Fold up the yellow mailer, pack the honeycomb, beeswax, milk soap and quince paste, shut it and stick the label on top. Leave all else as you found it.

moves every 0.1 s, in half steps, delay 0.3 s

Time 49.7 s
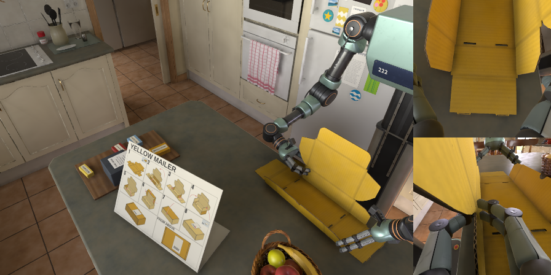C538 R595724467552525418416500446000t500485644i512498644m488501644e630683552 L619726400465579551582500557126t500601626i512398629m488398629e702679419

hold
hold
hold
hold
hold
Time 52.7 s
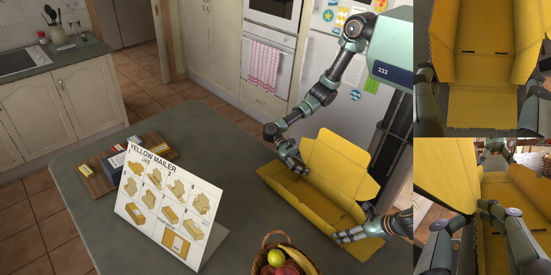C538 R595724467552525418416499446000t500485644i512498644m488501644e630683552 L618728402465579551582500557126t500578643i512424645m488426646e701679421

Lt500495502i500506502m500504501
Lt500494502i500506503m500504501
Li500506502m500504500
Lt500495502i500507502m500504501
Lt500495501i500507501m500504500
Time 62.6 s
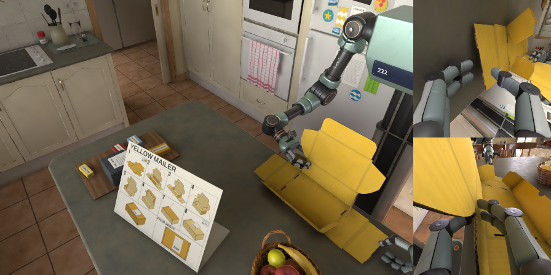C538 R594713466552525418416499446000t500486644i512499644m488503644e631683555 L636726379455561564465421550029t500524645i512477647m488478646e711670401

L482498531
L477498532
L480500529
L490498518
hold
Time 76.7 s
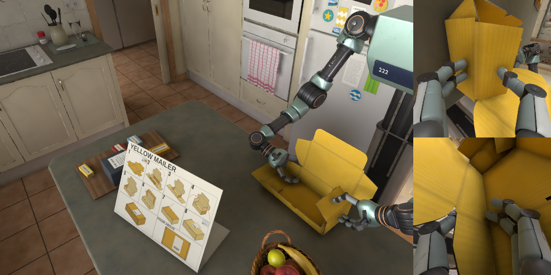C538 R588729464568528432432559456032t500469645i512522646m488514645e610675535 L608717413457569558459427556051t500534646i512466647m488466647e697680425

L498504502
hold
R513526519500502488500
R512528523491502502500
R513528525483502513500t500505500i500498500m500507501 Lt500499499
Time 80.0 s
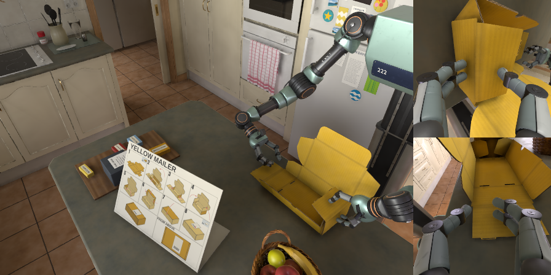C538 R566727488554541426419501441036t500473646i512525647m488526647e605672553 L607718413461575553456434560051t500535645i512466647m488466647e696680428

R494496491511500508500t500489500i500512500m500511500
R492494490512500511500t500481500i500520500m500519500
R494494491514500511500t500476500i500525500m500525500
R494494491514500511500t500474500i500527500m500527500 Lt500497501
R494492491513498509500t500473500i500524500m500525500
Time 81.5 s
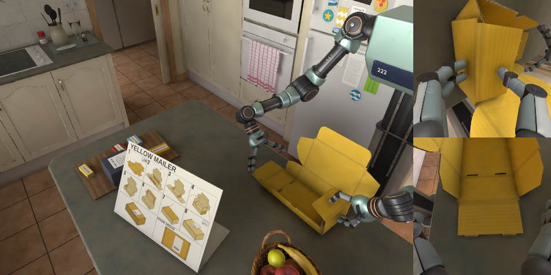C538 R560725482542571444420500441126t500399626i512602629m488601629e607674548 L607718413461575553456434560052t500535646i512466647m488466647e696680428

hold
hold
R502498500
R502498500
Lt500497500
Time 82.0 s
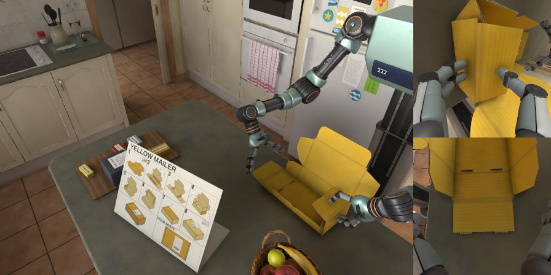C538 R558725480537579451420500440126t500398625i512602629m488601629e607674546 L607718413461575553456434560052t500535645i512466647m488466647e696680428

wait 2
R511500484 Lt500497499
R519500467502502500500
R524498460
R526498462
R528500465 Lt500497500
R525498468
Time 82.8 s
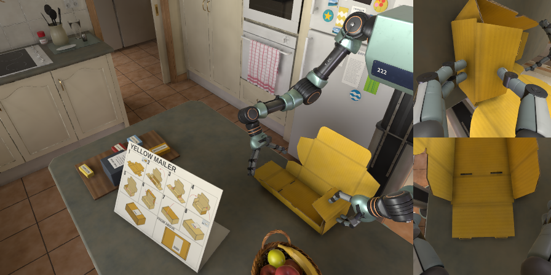C538 R561725475536579451420500441126t500398625i512602629m488601629e610675542 L607718413461575553456434560051t500535645i512466647m488466647e696680428

R517498479
R507498493
hold
Lt500497500
hold
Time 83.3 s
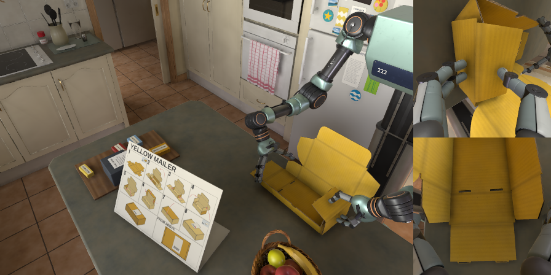C538 R566725468536579451419500441126t500398625i512602629m488601629e613677537 L607718413460575553456434560051t500535645i512466647m488466647e696680428

hold
R502500500t500509508i500491506m500490506
R502502500t500512510i500487508m500487508
R502504500t500512510i500487508m500487508
R504504501t500499499i500504497m500489507
R504504499m500488508
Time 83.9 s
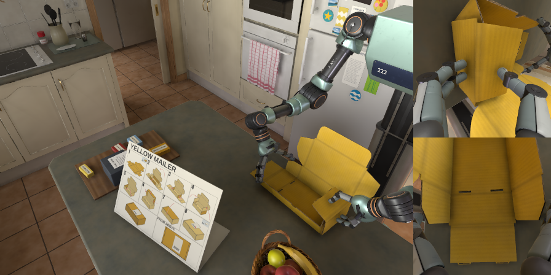C538 R566725468536579451419500441126t500404631i512596633m488593634e613677537 L607718413460575553456434560051t500535645i512466647m488466647e696680428

R504502499t500501501i500501499m500498501
R504502499t500508506i500494504m500499500
Rt500509506i500493504m500500499
R504500499i500494504m500496502
Ri500495502m500493503 Lt500498500
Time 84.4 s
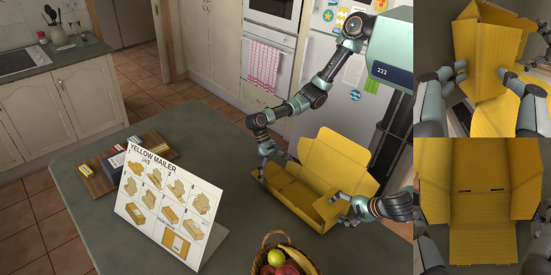C538 R566727468536579451419500441126t500408634i512595633m488584640e613677537 L607718413461575553456434560051t500534645i512466647m488466647e696680428

R504500499t500503502i500495502m500492504
R505500497t500503502i500496502m500493503
R505500497m500496502
R504500499m500498501
R504500499t500505504i500497503m500497503
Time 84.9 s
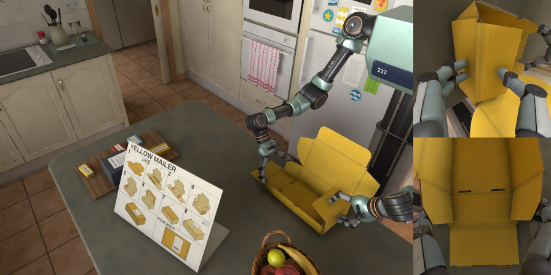C538 R567727468537579451420500441126t500413637i512587637m488579642e614677537 L607718413461575553456434560051t500534646i512466647m488466647e696680428

Rm500496503
Rt500505503i500497502
Ri500497502m500496502
Rt500506503i500494503m500495502
Rm500495502
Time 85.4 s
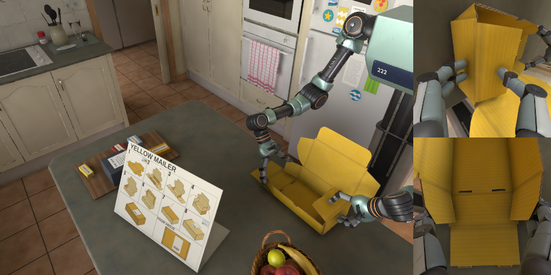C538 R567727468537579451420501441126t500415640i512584640m488576645e614677537 L607718413461575553456434560051t500534646i512466647m488466647e696680428

hold
Rt500504502i500496502
Rt500504502i500496502
Rt500504502i500495503m500498501
Rt500504503i500494504m500500501
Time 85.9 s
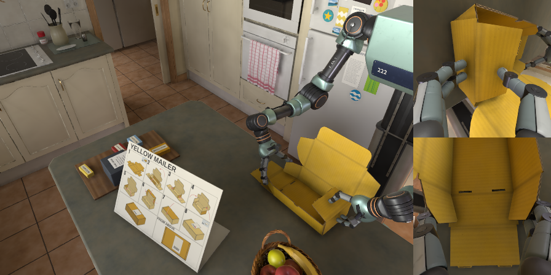C538 R567727467537579451420500441126t500420642i512580642m488572647e614677537 L607718413461575553456434560051t500534646i512466647m488466647e696680428

Rt500504503i500493504m500499501
Rt500505502i500493503m500498501
Rt500505502i500493503m500497501
Rt500505502m500497501
Rt500507502i500491504m500494500
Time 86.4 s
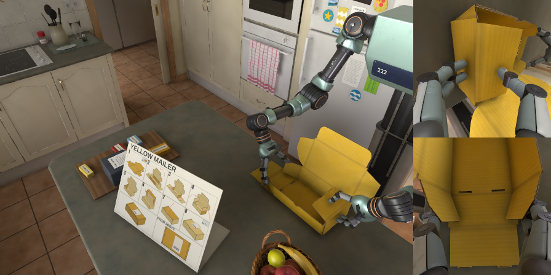C538 R567727467536579451419500441126t500425645i512575645m488570648e614677537 L607718413461575553456434560051t500534646i512466647m488466647e696680428

Rt500507502i500491503m500494500
R502500500t500507501i500491503m500495500
Rt500506501i500491503m500496500
Rt500507501i500490503m500496500
Rt500507501i500489503m500495500
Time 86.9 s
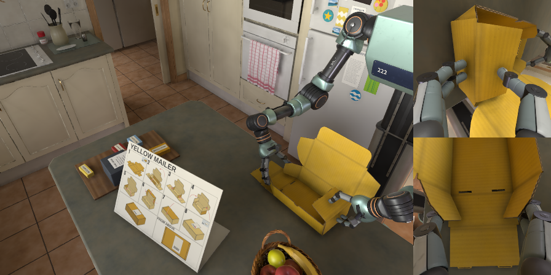C538 R567727467536579451419500441117t500432647i512570648m488563648e614677537 L607718413461575553456434560051t500534646i512466647m488466647e696680428

Rt500508501i500489503m500495501
Rt500508501i500488502m500495501
Rt500509500i500489501m500494500
Rt500509500i500490501m500494500
Rt500510499i500490500m500494499
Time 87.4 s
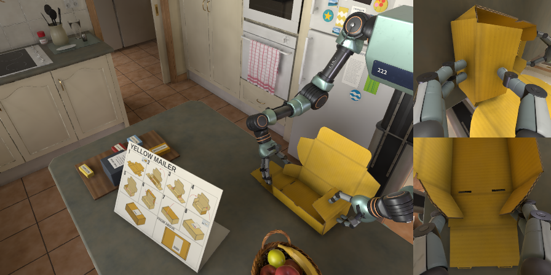C538 R567727467536579451419500441102t500439648i512562650m488556649e614677537 L607718413461575553456434560051t500534646i512466647m488466647e696680428

Rt500510499i500489499m500493499
Rt500511499i500488499m500492499
Rt500513498i500488499m500491499
Rt500515497i500488498m500489498
Rt500516497i500487498m500488498 Lt500499499
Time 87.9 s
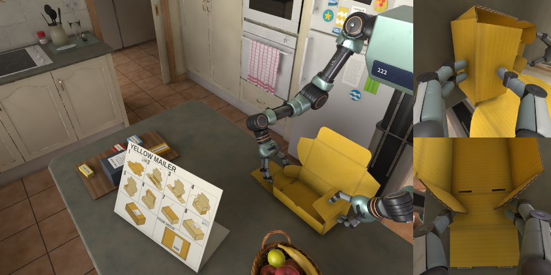C538 R567727467536579451419500441076t500454647i512548649m488544648e614677537 L607718413461575553456434560051t500534646i512466647m488466647e696680428

Rt500519495i500483497m500484497
Rt500519495i500482497m500483497
R502498498t500515497i500485496m500486497
R511500488t500504500i500494498m500495499 Lt500498500
R521504476t500490504i500505501m500508502
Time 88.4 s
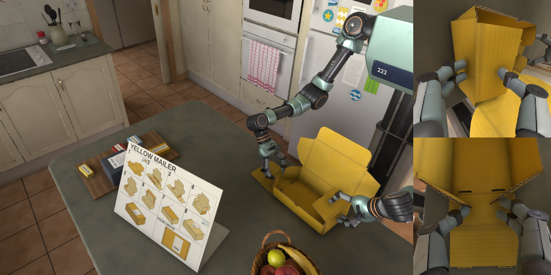C538 R567727467536579451419500441034t500477641i512530646m488525645e614677537 L607718413461575553456434560052t500535645i512466647m488466647e696680428

R529506469t500481505i500511502m500516503 Lt500498501
R529506467t500483503i500512502m500515502
R527504467i500510501m500509501
R524504470i500508501
R524502470
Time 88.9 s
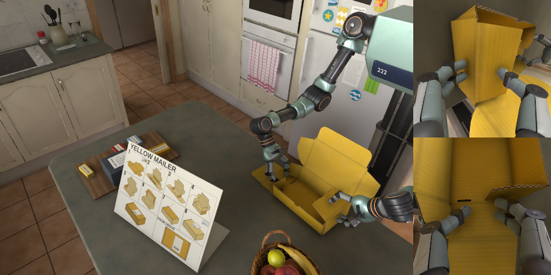C538 R573729460536579451420500441051t500465645i512533646m488534646e618678533 L607718413461575553456434560051t500535646i512466647m488466647e696680427

R524502470
R521500476
R515500485i500501500
R496498507i500500501
R480496529i500499500
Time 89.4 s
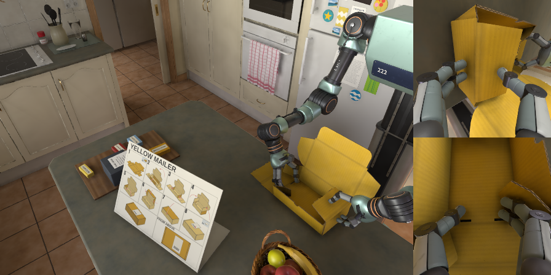C538 R578729453536579451419500441057t500463645i512539647m488536646e622679527 L607718413461575553456434560051t500535646i512466647m488466647e696680427

R469496543
R469494543498500500500i500499499
R469492545495500497500 Lt500498499
R466490546491500494500i500499500
R464488548489500492500
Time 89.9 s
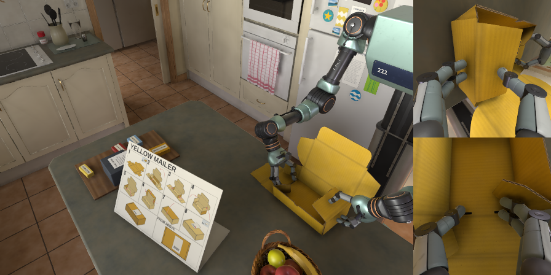C538 R572729461537579450419500441056t500463645i512537647m488536646e619678532 L607718413461575553456434560051t500534646i512466647m488466647e696680427

R465488544489500492500
R478492528493500494500
R491496513
Lt500499500
hold
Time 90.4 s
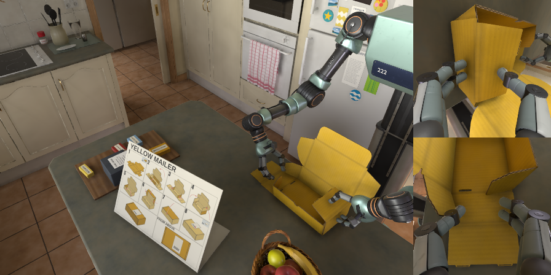C538 R564726471541572444419500441056t500463645i512536647m488536646e610675541 L607718413461575553456434560051t500534645i512466647m488466647e696680427

R502498502t500496500i500503500m500504500
R486498518495498497500t500488500i500512500m500512500
R471498535487498491500t500480500i500520500m500520500 Lt500499501
R468500538488498489500t500477501i500525500m500523500
R478500528489498492500t500474500i500526499m500524500
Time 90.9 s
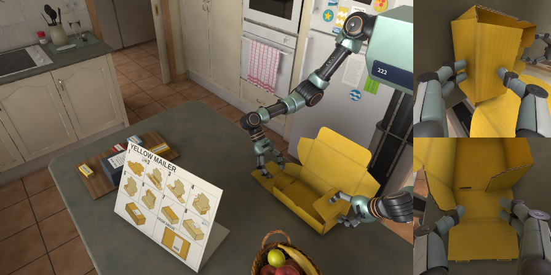C538 R563726472542571444420500440065t500458645i512540647m488540647e609675541 L607718413461575553456434560052t500535645i512466647m488466647e696680428

R491498516t500476497i500523496m500523497 Lt500498500
R501498506496500499500t500475490i500526489m500527489
R504498501t500476485i500528484m500529484
R504498499498500498500t500480485i500524485m500525485
R504498499498500498500t500487489
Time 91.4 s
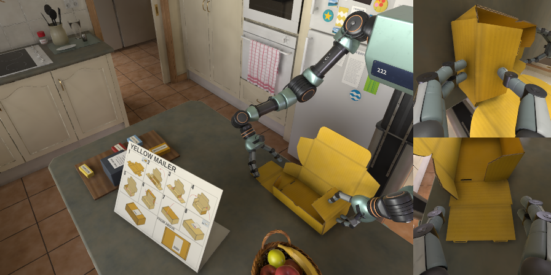C538 R558727478547563438421500439126t500416640i512583641m488582641e602671544 L607718413461575553456434560052t500535646i512466647m488466647e696680427

R504498501498500498500t500492493
R506498501496500497500 Lt500498499
R504498501
R504500501498500500500
R504498499498500500500
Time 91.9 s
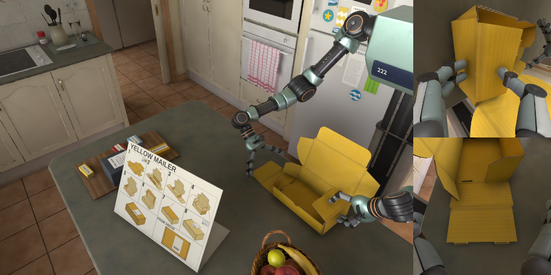C538 R559726478548561437421500439126t500398626i512601630m488602629e602670544 L607718413461575553456434560052t500535646i512466647m488466647e696680428

R504498499498500498500
R504498501496500497500
R504498501
R504500501498500500500
R506498499498500498500 Lt500497500
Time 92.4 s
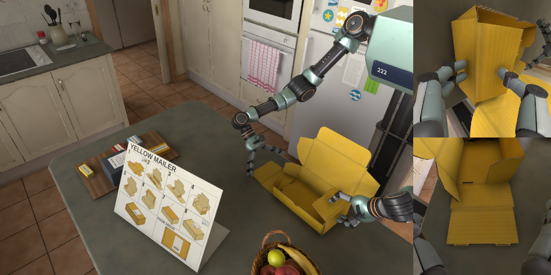C538 R559727478549559436421500439126t500398626i512601630m488602629e601670543 L607718413461575553456434560052t500535645i512466647m488466647e696680428

R504498499498500498500
R504498501496500499500
R504498501
hold
R504498501500500498500
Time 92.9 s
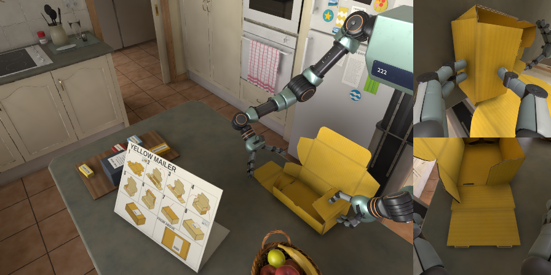C538 R559727477550557435421500439126t500398626i512601630m488602629e601670543 L607718413461575553456434560052t500535645i512466647m488466647e696680428

hold
hold
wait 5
R511498488498500500500
R521498476495500497500
R526500471495500497500
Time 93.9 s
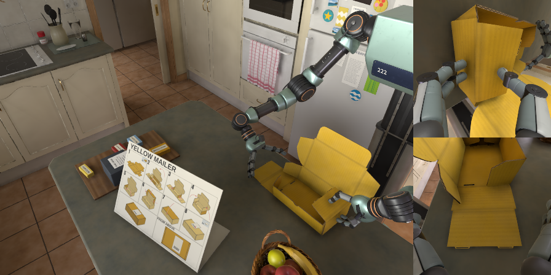C538 R560727478551556434421501439126t500398626i512601630m488602629e601670543 L607718413461575553456434560051t500535645i512466647m488466647e696680428

R524500470495500497500 Lt500498500
R524500470495500495500
R524498472495500497500
R524498472496500497500
R524498472496502497500
